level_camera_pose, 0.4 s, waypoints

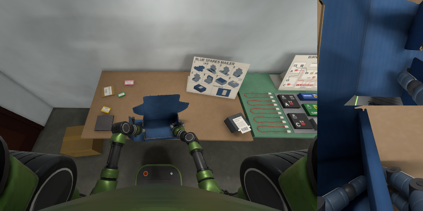R 143 925 375, 7 66 75, 100 -7 -3, 3, tips 0 -11 142, 12 10 146, -12 10 146. L -161 878 286, -14 97 19, 98 12 15, 72, tips 0 44 146, 12 -42 147, -12 -48 147. Base. Head 0 60. Camera 1771, 0 87 50, 100 0 0
R536731344507566575600493497003t500500500i500500500m500500500 L460719322486597519598512515072t500500500i500500500m500500500 B500500500 E500500

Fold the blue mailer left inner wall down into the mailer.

R535733343506564576600494498000t500513494i500483493m500484493 L464715323473595517596524518050t500486498i500511499m500511499
